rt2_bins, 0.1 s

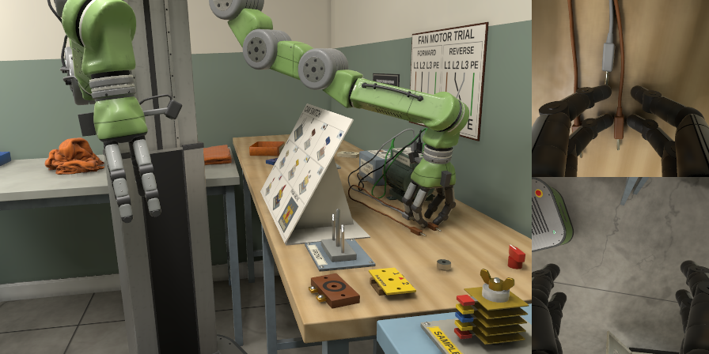R 554 -259 195, 8 6 -100, 98 -20 7, 126, tips 18 -74 147, 18 74 147, -18 74 147, -18 -74 147. L 554 410 18, -18 6 -98, 29 96 0, 20, tips 18 18 147, 18 -18 147, -18 -15 146, -18 15 146. Base. Camera 1201 -437 381, -82 52 -24, 54 84 -4

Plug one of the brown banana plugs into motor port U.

0 128 128 128 128 128 128 0 128 128 128 128 128 128 128 128 128 128 128 128 128 128 128 128 128 128 213 128 128 128 128 128 128 128 128 128 128 129 128 128 128 128
